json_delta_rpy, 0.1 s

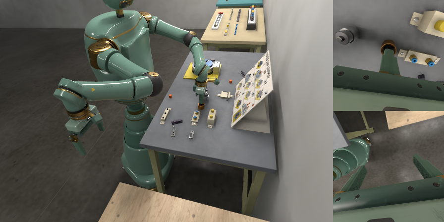R 162 -579 274, 0 0 -100, 0 -100 0, 110. L 451 14 50, -1 0 -100, 1 -100 0, 0. Base. Camera 635 -972 805, -30 72 -63, 95 31 -10

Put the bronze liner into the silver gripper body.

{"left": {"position": {"x": 0.2, "y": -0.1, "z": -4.8}}}
